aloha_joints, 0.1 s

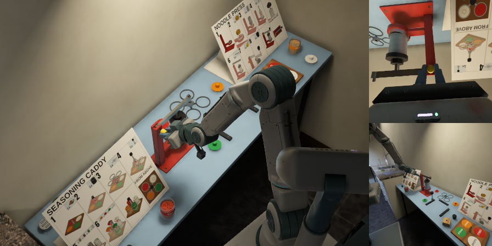R joints 28 30 31 131 1 -28 -20, 602 27 232, 77 15 -62, -19 98 0, 18. Torso joints 567. Base. Camera -259 611 1586, 49 -38 -78, -64 -77 -3
[0.491, 0.527, 0.545, 2.290, 0.023, -0.483, -0.351, 0.17, 0.567, 0.000, 0.000, 0.000]

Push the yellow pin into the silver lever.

[0.480, 0.535, 0.539, 2.271, 0.029, -0.475, -0.356, 0.09, 0.567, 0.000, 0.000, 0.000]
